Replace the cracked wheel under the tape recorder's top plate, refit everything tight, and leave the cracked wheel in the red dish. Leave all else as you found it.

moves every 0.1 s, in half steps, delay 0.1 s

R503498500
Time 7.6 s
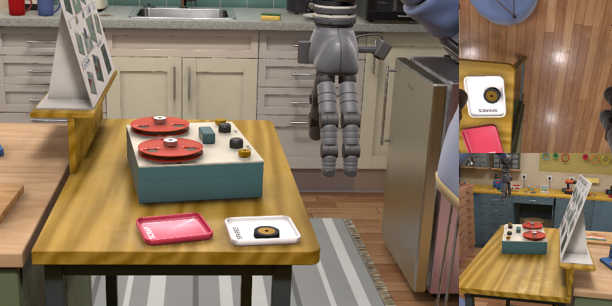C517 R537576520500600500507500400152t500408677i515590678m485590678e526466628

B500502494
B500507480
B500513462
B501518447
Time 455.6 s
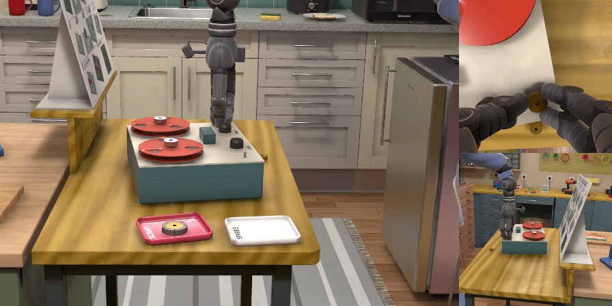C517 R496600657500600500516500599012t500481676i515516678m485516678e567478733

R498496499502598501500m500493498
R500496500502596501500e495512506
R499498502500594500500e499504502
R499498502500594500500
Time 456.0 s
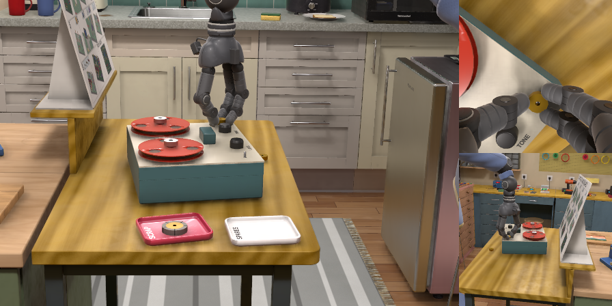C517 R496600657500600500577500564012t500482676i515516678m485516678e566481734

R500496500502596501500e497514508
R500498503502598501500
R502498501500600500500e495518509
R502496501500600500500
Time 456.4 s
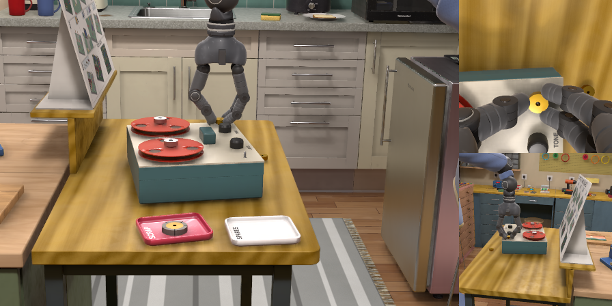C517 R495600658500600500600500500011t500482676i515516678m485516678e566483736

R502496501500600500500
R502498501501600498500e494520511
R502498501501598498500
R504496501503598500500
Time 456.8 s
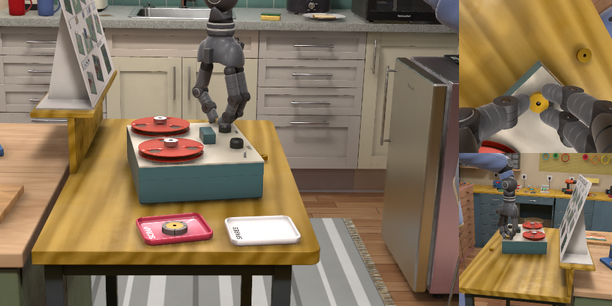C517 R496600658500600500575499434011t500482676i515516678m485516678e565486738

R504496501502600501500e497520510
R503498500502600501500
R504498498500600500500t500508497i500493497m500492497e497516508
R504498498500600500500
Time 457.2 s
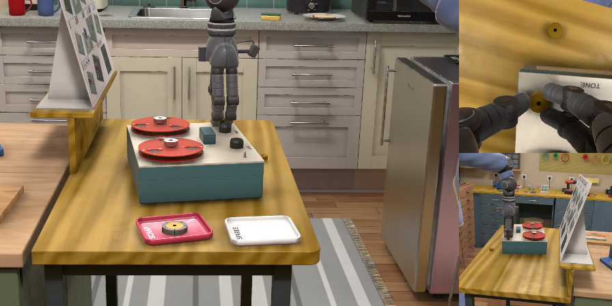C517 R496600658500600500513500401011t500483676i515516678m485516678e564490739

R504496498500600500500e496516505
R504496498501598498500
R502496497501594498500e496512505
R502496497502592501500e504486495
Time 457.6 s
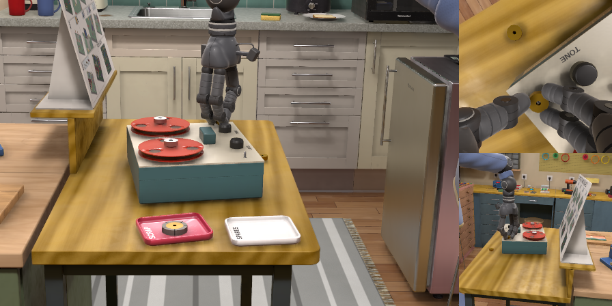C517 R497600658501600500445500417011t500482676i515516678m485516678e564493741

R502496497502596501500e506482495
R502496497500598500500
R501496496500600500500e500512507
R501496496500600500500
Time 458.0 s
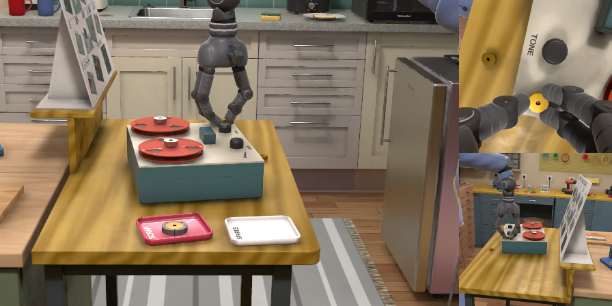C517 R497600658500600500404500471011t500482676i515516677m485516678e564491740

R501496496502582501500
R501496498500544500500
hold
hold
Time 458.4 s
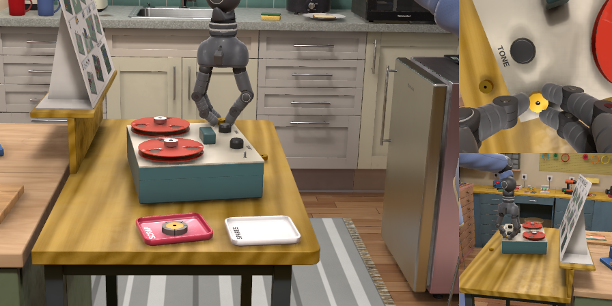C517 R497600658501600499402501518011t500482676i515516677m485516678e563494741

R501498498500500500500
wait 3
R501496498502496501500t500508497m500494498e503494500
R501496498500492503500t500503499i500497499m500497499e506484495
R501496498500492503500t500499500i500501500m500501500e509478495
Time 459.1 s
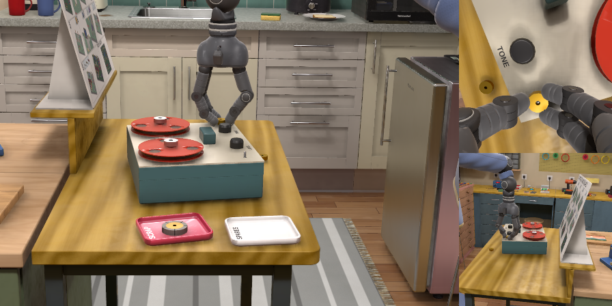C517 R497600657501600500402501517011t500482676i515516677m485516678e563493741

R501496498500486500500t500498500i500502500m500502500e508480493
R501496498500454500500t500497500i500503500m500503500
R501496498500420500500t500496500i500504500m500504500e506486495
R503496500500402500500
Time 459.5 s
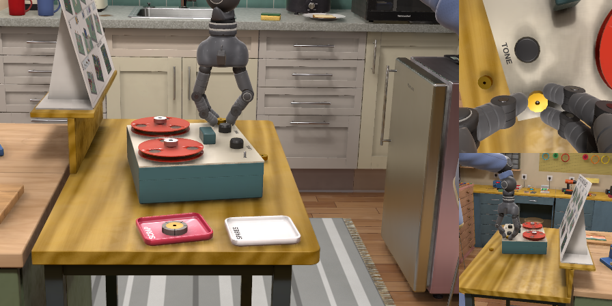C517 R497600658500600500400500502016t500479677i515518678m485517678e565489739

R503496500500400500500i500502500m500503500e505484494
R500496500500400500500i500501500m500502500
R500496500500400500500i500501500e505484494
R498498499500402500500m500501500
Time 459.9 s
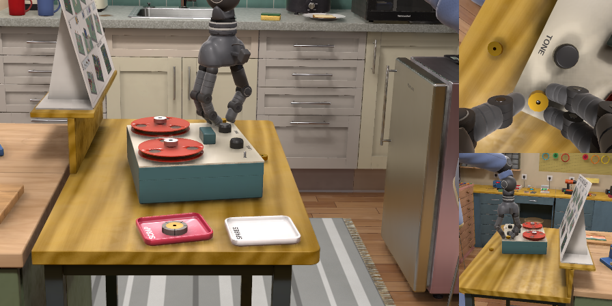C517 R497600658500600500423500436022t500476677i515521678m485521678e566485737

R498496499500402500500e503486492
R500498500500400500500
R500498497500402500500e505484491
R500498497500406500500
